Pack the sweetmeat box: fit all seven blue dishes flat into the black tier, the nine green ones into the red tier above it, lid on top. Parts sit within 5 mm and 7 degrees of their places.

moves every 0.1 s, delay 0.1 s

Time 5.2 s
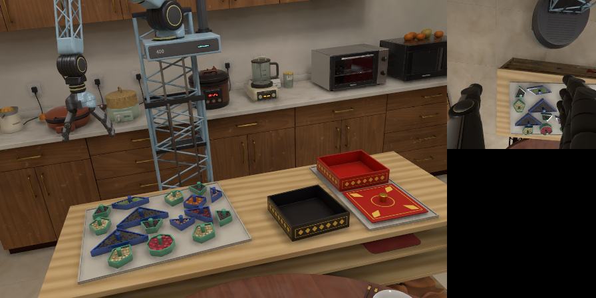C523 R353623605500600500597500525152t500408676i530590678m500590678r470590678e366446645

hold
B500500503
B500500510
B500500520
B500500529
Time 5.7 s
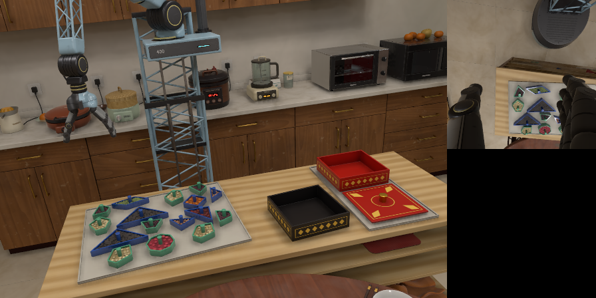C523 R355623604500600500596500527152t500408676i530590678m500590678r470590678e367446644

R502500499 B500500539
B500500547
B500500555
B500500562
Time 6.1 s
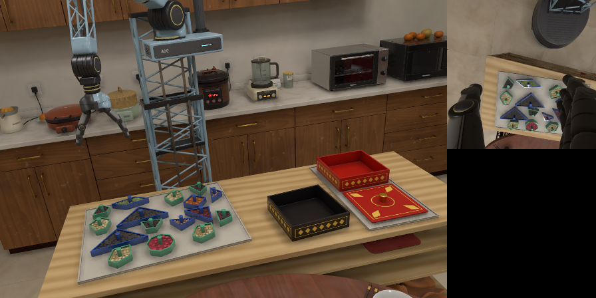C523 R372623596500600500592500539152t500408676i530590678m500590678r470590678e378446638

B500500567
B500500571
R501499500 B500500574
B500500576
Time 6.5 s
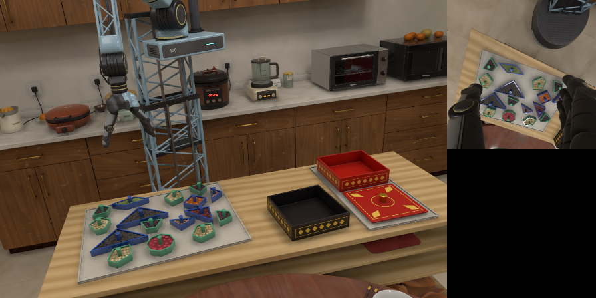C523 R402623588500600500582500557152t500408676i530590678m500590678r470590678e398446630

B500500576
B500500575
B500500573
B500500569
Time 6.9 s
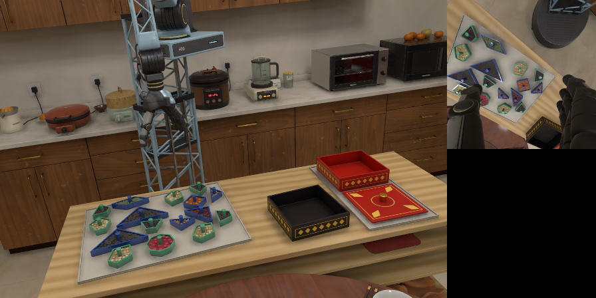C523 R436623587500600500567500574152t500408676i530590678m500590678r470590678e422446627

B500500564
B500500558
R499500500 B500500551
B500500543
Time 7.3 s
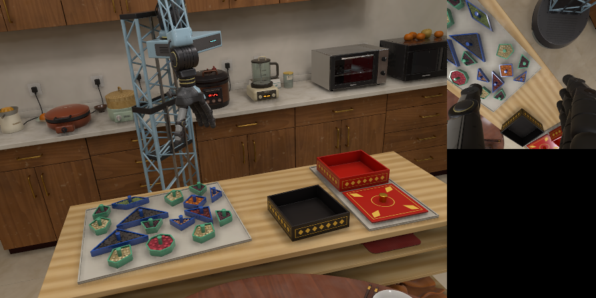C523 R463623591500600500552500585152t500408676i530590678m500590678r470590678e443446628

R499500500 B500500534
R499500500 B500500524
B500500514
R498500500 B502500505
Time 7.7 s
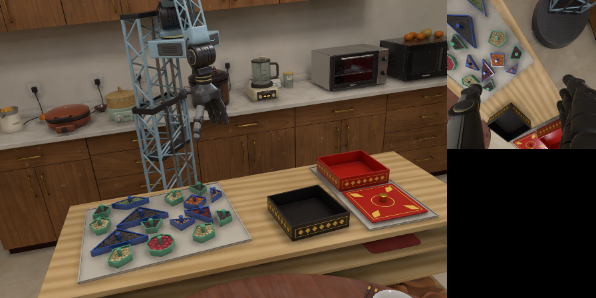C523 R476623595499600500544500590152t500408676i530590678m500590678r470590678e454446631

B511500501
B526500499
B540500499
B550500500
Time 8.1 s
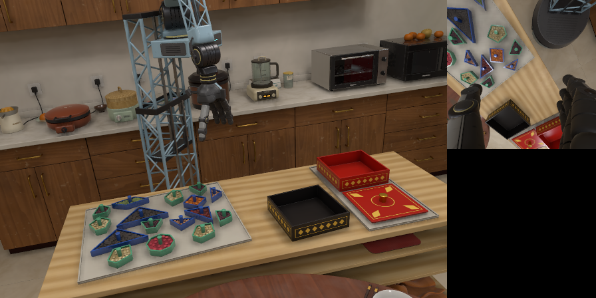C523 R482623592500600500544500590152t500408676i530590678m500590678r470590678e460446629

B554500500
B552500499
B544500500
B532500500
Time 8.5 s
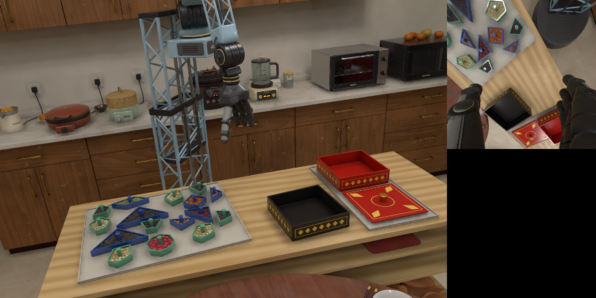C523 R503623582500600500544500590152t500408676i530590678m500590678r470590678e479446619

B516500500
R498499501 B504500495
B500500484
B500500471
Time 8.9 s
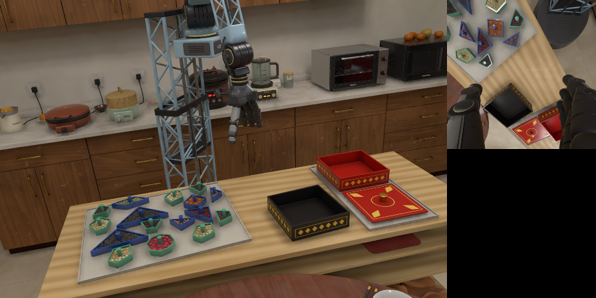C523 R507623580499600500545500589152t500408676i530590678m500590678r470590678e487446615

R500501499 B500500459
R499500499 B499500448
R497499500 B499500439
B500500433
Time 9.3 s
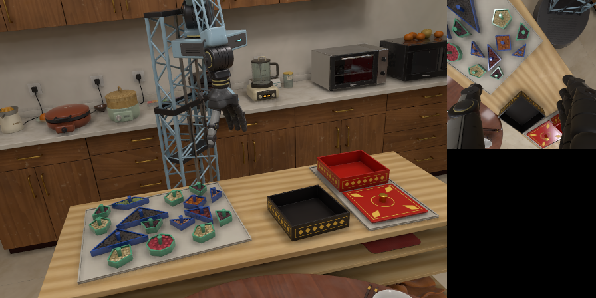C523 R488623574499600500556500583152t500408676i530590678m500590678r470590678e475446613

B500500430
B500500429
B500500431
B500500436
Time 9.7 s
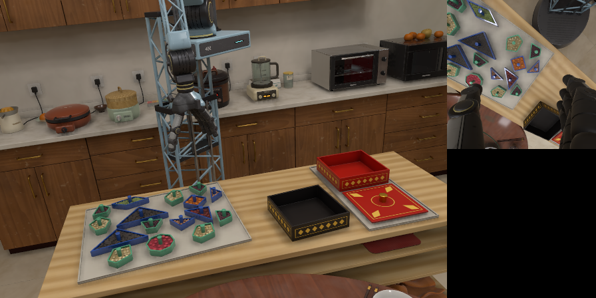C523 R456623571500600500572500569152t500408676i530590678m500590678r470590678e452446611

B500500443
B500500452
B500500464
R501500500 B500500477
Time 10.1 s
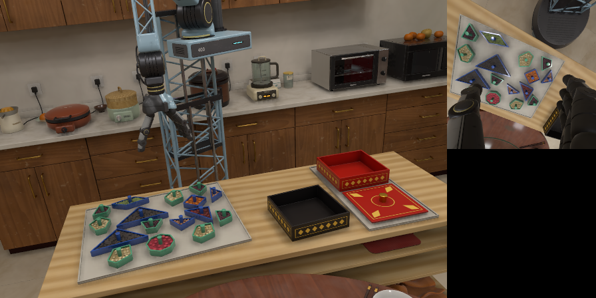C523 R433623573500600500582500557152t500408676i530590678m500590678r470590678e433446614

R502500500 B500500489
hold
hold
hold
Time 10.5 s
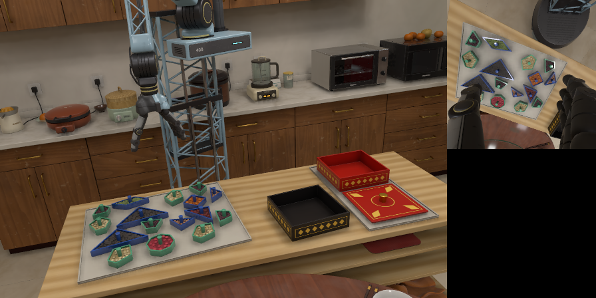C523 R428623574500600500584500554152t500408676i530590678m500590678r470590678e429446615

B500500500
Ri500505498r500505498
Ri500516492r500516492
Ri500522488r500522488
Ri500523486r500523486
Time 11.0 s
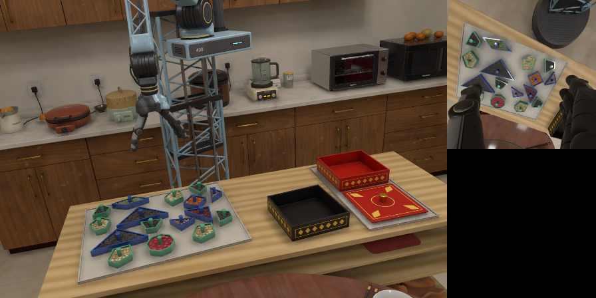C523 R428623574500600500584500554152t500408676i530599674m500590678r470599674e429446615

Ri500516489r500516489
Ri500513490r500513490
Ri500509493r500509493
hold
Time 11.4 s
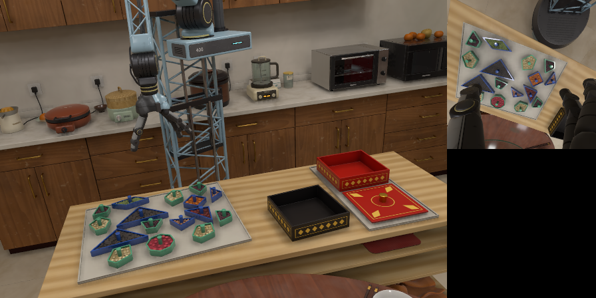C523 R428623574500600500584500554152t500407676i530623659m500590678r470623659e429446615

R500499500
R500489500
R500477500
R500463500
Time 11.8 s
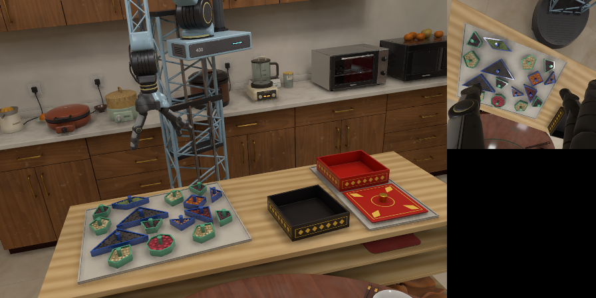C523 R428620573500600500584500554152t500407676i530625657m500590678r470625657e429445616

R500454501
R499448500
R499446498
R499445497501501500500
